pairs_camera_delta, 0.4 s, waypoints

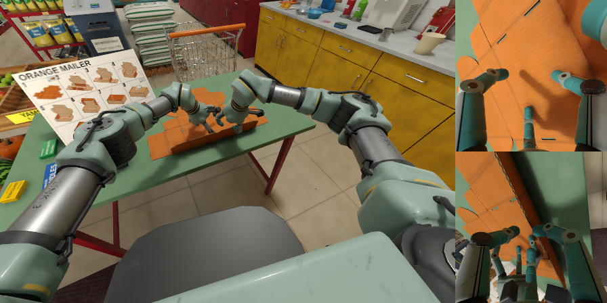R 8 -111 695, -20 29 93, -52 78 -36, 38, tips 0 -30 146, 20 -1 141, -26 15 147. L -89 -130 782, 29 24 93, 44 83 -35, 87, tips 0 46 146, 43 -25 147, -47 -34 146. Base. Camera 548, 0 -64 -77

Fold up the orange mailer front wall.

R: position x=-2 y=+0 z=+6 rotation rx=+0.8 ry=-0.5 rz=+0.6 grip=-5 thumb thumb_x=+0 thumb_y=+0 thumb_z=+0 index index_x=-9 index_y=+7 index_z=+2 middle middle_x=+0 middle_y=+0 middle_z=-1 | L: position x=+3 y=+9 z=+10 rotation rx=-0.3 ry=+0.6 rz=-0.4 grip=+9 thumb thumb_x=+0 thumb_y=+11 thumb_z=+1 index index_x=+4 index_y=-2 index_z=+0 middle middle_x=-1 middle_y=+6 middle_z=+1 | base forward=+0 left=+0 turn_left=+0.0
